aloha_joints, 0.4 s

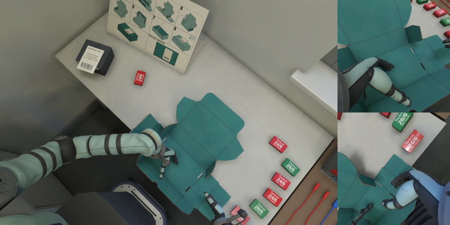R joints 6 30 -11 112 81 -95 153, 404 -174 88, 27 90 -35, 6 -38 -92, 44, tips 13 11 104, 18 67 105, 4 68 105. L joints 27 16 -37 94 69 -96 92, 383 -2 46, -50 -50 -71, -82 1 57, 81, tips 12 10 103, 18 -87 105, 4 -89 105. Torso joints 310. Base. Camera 320 -52 1058, 22 19 -96, 68 -73 1
[0.472, 0.278, -0.646, 1.644, 1.201, -1.681, 1.614, 1.00, 0.012, 0.010, 0.103, 0.018, -0.087, 0.105, 0.004, -0.089, 0.105, 0.105, 0.527, -0.197, 1.948, 1.413, -1.661, 2.668, 0.55, 0.013, 0.011, 0.104, 0.018, 0.067, 0.105, 0.004, 0.068, 0.105, 0.310, 0.000, 0.000, 0.000]

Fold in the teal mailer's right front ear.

[0.475, 0.274, -0.643, 1.616, 1.212, -1.676, 1.602, 1.00, 0.013, 0.010, 0.104, 0.018, -0.089, 0.104, -0.002, -0.115, 0.095, -0.160, 0.545, -0.130, 2.061, 1.485, -1.602, 2.627, 0.55, 0.013, 0.011, 0.105, 0.018, 0.068, 0.105, 0.004, 0.068, 0.105, 0.310, 0.000, 0.000, 0.000]
